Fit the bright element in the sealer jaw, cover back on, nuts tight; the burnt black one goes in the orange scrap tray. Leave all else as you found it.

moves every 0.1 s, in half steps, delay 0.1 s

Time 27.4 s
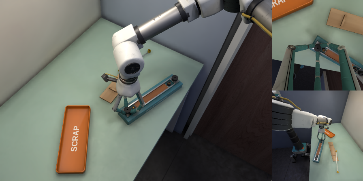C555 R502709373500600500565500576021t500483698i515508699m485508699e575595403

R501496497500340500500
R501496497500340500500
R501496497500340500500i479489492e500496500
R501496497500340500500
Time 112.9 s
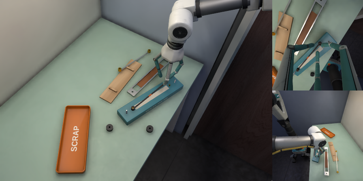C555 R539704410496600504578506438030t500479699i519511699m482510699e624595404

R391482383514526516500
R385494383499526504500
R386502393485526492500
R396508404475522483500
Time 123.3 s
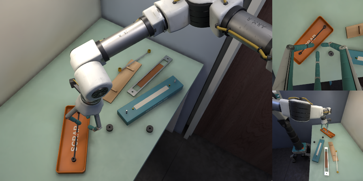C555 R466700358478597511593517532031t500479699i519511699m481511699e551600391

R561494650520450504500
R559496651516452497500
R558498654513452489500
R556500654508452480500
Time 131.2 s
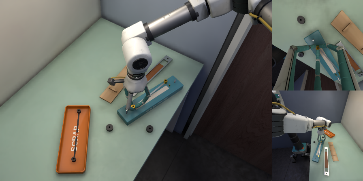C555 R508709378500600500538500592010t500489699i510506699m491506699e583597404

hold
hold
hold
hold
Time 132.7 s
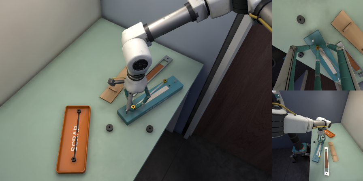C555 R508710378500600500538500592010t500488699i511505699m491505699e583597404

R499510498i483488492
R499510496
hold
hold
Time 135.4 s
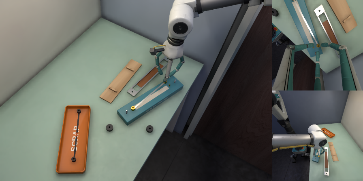C555 R541702413499600501518499598030t500478700i518511700m481511699e623591404

R502498499
hold
hold
R501520497
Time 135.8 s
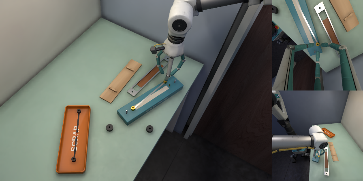C555 R542702413500600500518500598030t500478700i518511700m481511699e623591404

R501540497
R502556499
R501554497
R501538497
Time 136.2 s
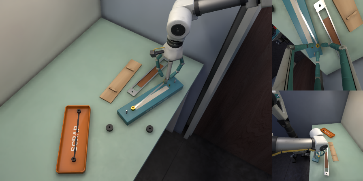C555 R542708414500600500518500598030t500478700i518511700m481511699e621592404

R501520497
hold
hold
hold
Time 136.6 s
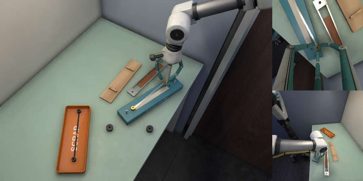C555 R542712414500600500518500598030t500478700i518511700m481511699e619594405

hold
Rt500506500i495497500m504498501
hold
Rt500506500i495497500m504497500
Rt500506500i495497500m505496500
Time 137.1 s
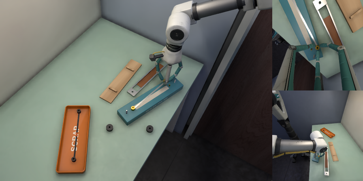C555 R542712414500600500518500598021t500484700i514508700m484510700e619594405

Rt500506500i495497500m505496500
Rt500501500i495497500m505497500
Ri499500499m506497499
R501498497t500506498i494496498m506497498
Rt500513495i487492494m512493494
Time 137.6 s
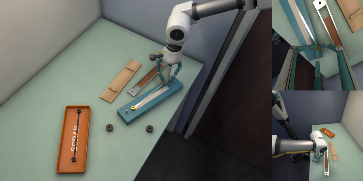C555 R542712414500600500518500598013t500486700i511507700m490506700e619594405

Rt500515495i483490493m515492493
hold
R501496497m515491494
R503484495500502500500
R504474494500504500500
R510474486500510500500
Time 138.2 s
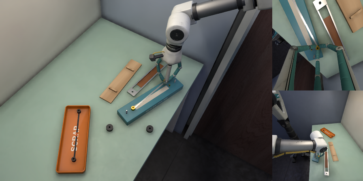C555 R542712414500600500518500598010t500489699i510506700m490506699e619594405

R518482477500516500500
R525492473502520499500
R524498471500520500500
R518500477500514500500
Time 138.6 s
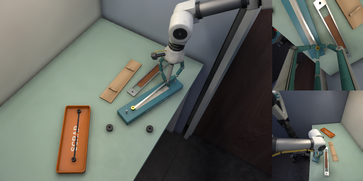C555 R544709411500600500524500597010t500489699i510506700m490506699e622593404

R512500485500508500500
hold
hold
R501496497
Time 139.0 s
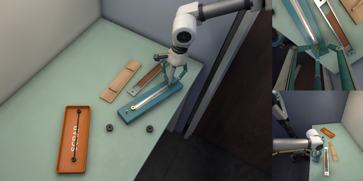C555 R547709409500600500530500595010t500489699i510506700m490506699e625593404

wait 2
R501498497t500515495i482490492m516489493
R501500497t500516494i480489491m518488492
R501502497t500518493i478487490m520487490
R501502497t500513496i484491494m514490494
R501502497
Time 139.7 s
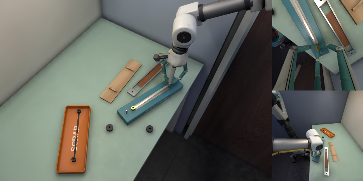C555 R547710409500600500531500595010t500489699i510506699m490505699e624593404

R501502497i484492494
hold
hold
hold
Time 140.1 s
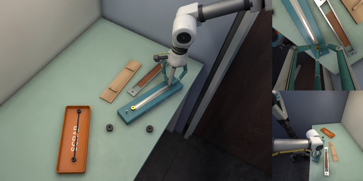C555 R547710409500600500530500595010t500488700i510505700m490505699e624593404

hold
R501504496
R501510496
hold
hold
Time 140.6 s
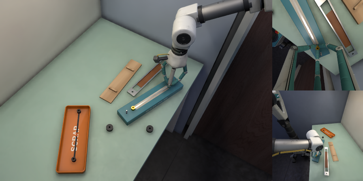C555 R547712409500600500530500595010t500489700i510505700m490505700e624593404

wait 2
Rt500509497i488494495m511492495
Rt500503499i496498499m504497499
Rt500499500i501500500m499500500
Rt500499500i501500500m499501500
R499496498t500498500i502500500m499501500
R499492498t500498500i502501500m498501500
R499472496500498500500t500495500i504503500m496502500
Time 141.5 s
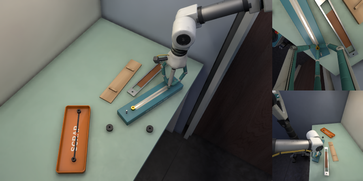C555 R547712409500600500530500595015t500487700i512506700m488507700e623594404

R494454489500490500500t500492500i506504500m494504500
R473452471500466500500t500494500
R449464448500438500500e459492510
R420478426500410500500e423494515
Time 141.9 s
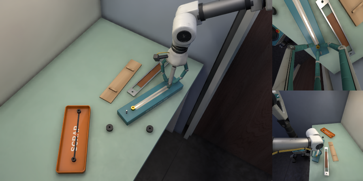C555 R546707408500600500525500597029t500479700i518510700m482510700e625593404

R403490412500390500500e400498517
R402498409500388500500e395500514
R412506414500396500500
R433518432500418500500
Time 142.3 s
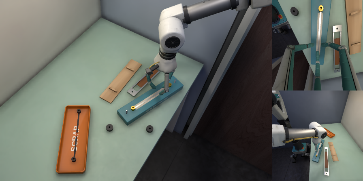C555 R532705396500600500473500596030t500478700i518510700m481511700e611592406

R455528454500444500500m500500499
R475532475500468500500
R489530487
R497526492
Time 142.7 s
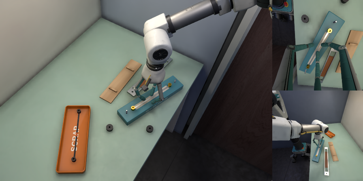C555 R523709387500600500440500580030t500478700i518510700m482511699e599593406

R501522496
R499514496501500502500
Ri501501500
Ri502502501m500501501
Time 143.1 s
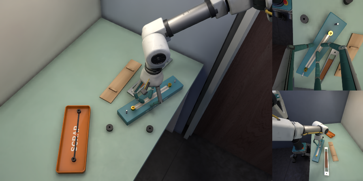C555 R522712387500600500438500579029t500478700i517510699m481510699e597595406

Ri503502501
hold
Ri504503501
R504504499t500497500i507504502m498503502
R504482499t500490500i513508502m492506502
R504456499500504500500t500483499i519512501m485510501
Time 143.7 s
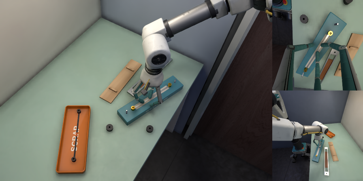C555 R522712387500600501438499579030t500478700i518510699m481510699e597595406

R505432509503524503500t500487500i521512500m481512501
R506418519506550506500i507504499m492505499
R511432534508586512500i498499499m499500499e557472500
R513454546510612518500i494497500
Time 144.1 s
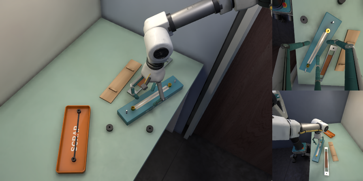C555 R523705388498600502446498584071t500461700i539523700m464522700e602592406

R517474556510630522500m502498500
R518482559508638525500
R516486560503642527500
R515490563499642528500
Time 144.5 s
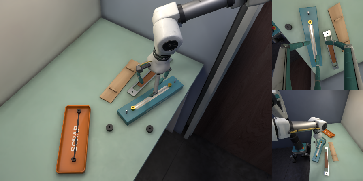C555 R525699397492599510508491599065t500461700i533520700m467519699e610590406

R515494563491642524500e534500495
R513496565486642522500e526502496
R512500566482642516500e512502498
R512502568479642511500e502508499
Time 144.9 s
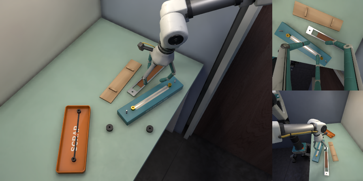C555 R526698407488598515575499566064t500461700i533520700m467519699e616590405

R510506568475642506500e490510501
R510508568473640501500e480512503
R509508564476634498500e470512504
R507510559479622494500e461514505
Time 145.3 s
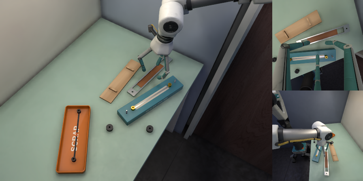C555 R528699418493599509600507494064t500461700i533520700m467519699e615592405

R506522542485594494500e463514504
R503530528490564495500
R502528512
R503516503499516498500
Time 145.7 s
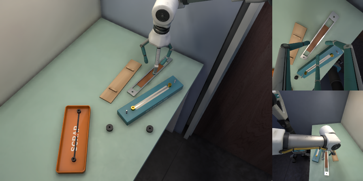C555 R530702426499600501581501441064t500461700i533520700m467519699e610593406

R502504499
hold
hold
hold
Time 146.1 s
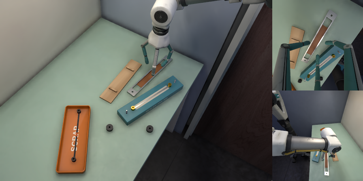C555 R530705427500600500577500436064t500461700i533520700m467519699e609594406

R499518498
R499538496
R499560496
R501570497
R501562497
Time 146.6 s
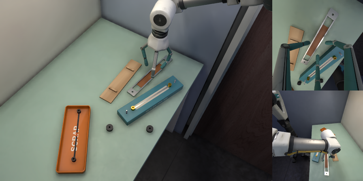C555 R530710427500600500577500436064t500461700i533520700m467519699e607596406

R501548497
R501528497
hold
hold
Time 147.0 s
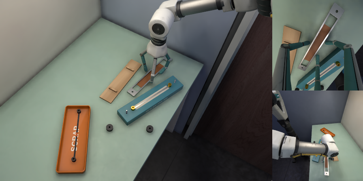C555 R530718427500600500577500436064t500461700i533520700m467519699e604600406

hold
hold
Rt500514500i490494500m510494500
Rt500510502i491494502m509495502
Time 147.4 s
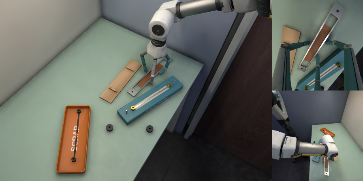C555 R530719427500600500577500436064t500462700i533519700m467519699e604600406

Rt500510502i491494502m509495502
Rt500509501i493493502m507494502
Rt500512500i492491501m508491501
Rt500513499i492489500m508489500
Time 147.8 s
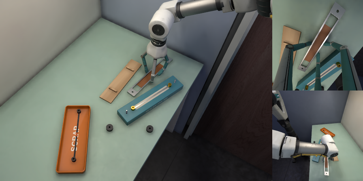C555 R530719427500600500577500436049t500468703i525517703m475517703e604600406

Rt500513499
Ri494490499m505490499
Rt500514498i495491499m504490499
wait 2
R501480497
R502454493
R501418483500502500500
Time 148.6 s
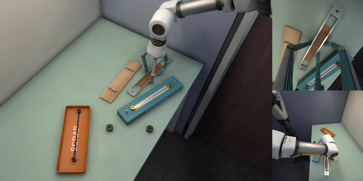C555 R530718427500600500577500436047t500468704i524516705m476516704e604600406

R499394465500506500500
R497408423500512500500
R494442382500520500500e519478500
R495474352500524500500e506488500
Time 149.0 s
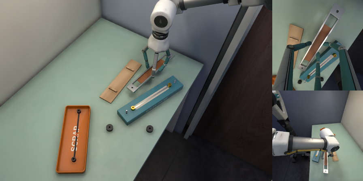C555 R529706422500600500575500434047t500468704i524516705m476516705e609595406

R495492346500526500500e498496501
R494496363500524500500e490498501
R497498391498518501500
R497498429498512501500
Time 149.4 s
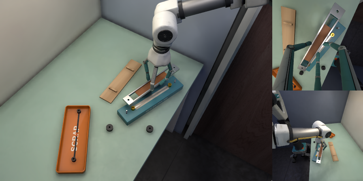C555 R529703400500600501566501425047t500468704i524516705m476516705e610593406

hold
hold
hold
hold
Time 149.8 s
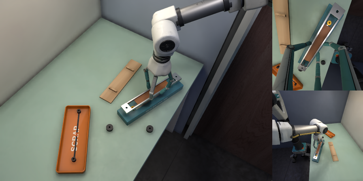C555 R528703392499600500562501422047t500468704i524516705m476516705e608593406

hold
R501498497
R501500497
R501502497
R501504496
R501510496
